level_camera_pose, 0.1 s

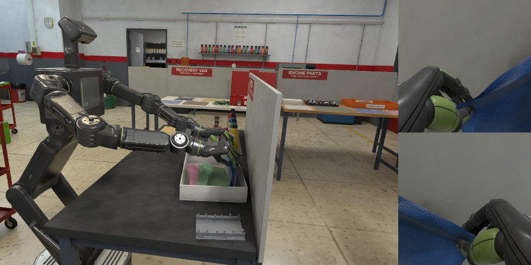R 139 364 933, 62 78 8, 78 -62 -3, 0, tips 16 42 122, 19 58 126, 4 57 125, -12 50 122, -27 52 110. L 141 371 1141, 62 78 -12, -78 62 1, 2, tips 16 -44 122, 22 -60 126, 4 -60 125, -13 -55 122, -28 -56 109. Base. Camera 481, 1 25 97, 100 -4 0
R535591483562578508578438497000t500500500i500500500m500500500r500500500l500500500 L535593535562578488422562501002t500500500i500500500m500500500r500500500l500500500 B500500500

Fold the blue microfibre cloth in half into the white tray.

R531593483t503525488i501480492m501491496 L532595536562578488422562501000t502477488i498517493m500509496r500501500
